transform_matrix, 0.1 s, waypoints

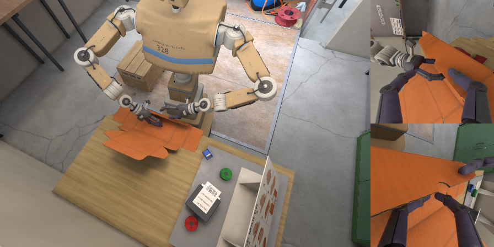R 411 -14 883, 5 69 -73, 7 72 69, 8, tips 0 -12 145, 0 13 146. L 364 27 956, 18 -87 -45, -10 44 -89, 67, tips 0 41 146, 0 -43 147. Base. Camera 795 301 1833, -41 -16 -90, -29 96 -4
right matrix: -0.996 0.070 0.050 0.411 0.085 0.722 0.686 -0.014 0.012 0.688 -0.726 0.883; gripper: 0.008; thumb: 0.000 -0.012 0.145; index: 0.000 0.013 0.146
left matrix: -0.978 -0.102 0.180 0.364 -0.207 0.442 -0.873 0.027 0.009 -0.891 -0.453 0.956; gripper: 0.067; thumb: 0.000 0.041 0.146; index: 0.000 -0.043 0.147
base: 0.000 0.000 0.000

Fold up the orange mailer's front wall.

right matrix: -0.996 0.067 0.051 0.409 0.084 0.721 0.688 -0.016 0.009 0.690 -0.724 0.874; gripper: 0.033; thumb: 0.000 -0.037 0.150
left matrix: -0.977 -0.096 0.189 0.373 -0.212 0.444 -0.871 0.026 0.000 -0.891 -0.454 0.953; gripper: 0.065; thumb: 0.000 0.039 0.146
